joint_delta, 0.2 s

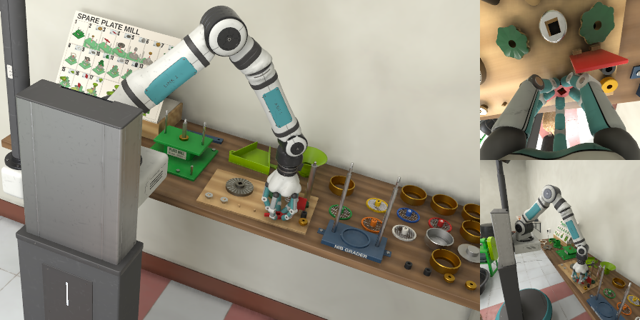R joints 53 39 109 0 31 102, 363 -398 23, 1 -1 -100, -90 -43 0, 26, tips 0 -14 147, 16 -6 147, 14 20 147, -14 20 146, -16 -6 147. Torso joints 703. Base. Camera -1106 -655 1119, 82 22 -53, 34 -93 13

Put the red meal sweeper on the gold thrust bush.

R500506499497499503484t500508495i488505494m492489493r508489494l512504494
